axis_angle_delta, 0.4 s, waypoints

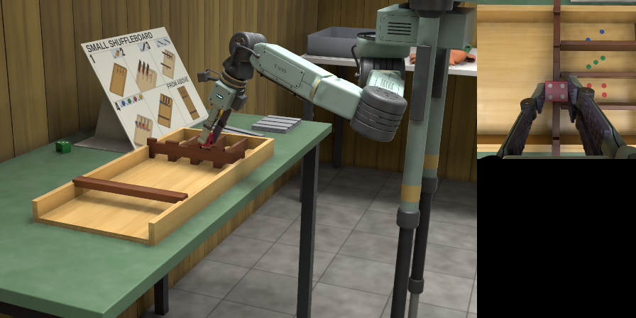R 589 255 93, 43 1 -90, 2 -100 0, 30. Base. Camera -140 1724 543, 38 -87 -30, -91 -41 1

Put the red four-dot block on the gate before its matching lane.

position: 0.0 0.0 -0.9; gripper: 0.0
